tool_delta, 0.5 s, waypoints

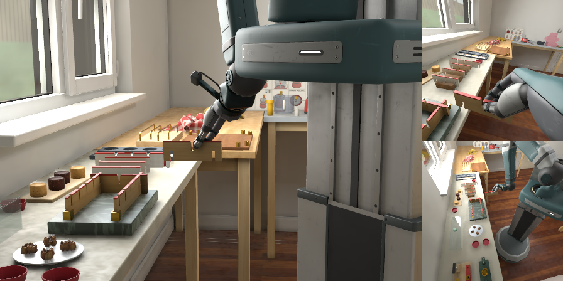R -29 202 1250, -55 81 20, 25 -7 97, 1, tips 14 40 124, 21 55 125, 4 56 125. Base. Camera 356, 0 16 99, 100 1 0

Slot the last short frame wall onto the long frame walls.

R500499500500500500499t501516494i499489496m501494497 B626505546
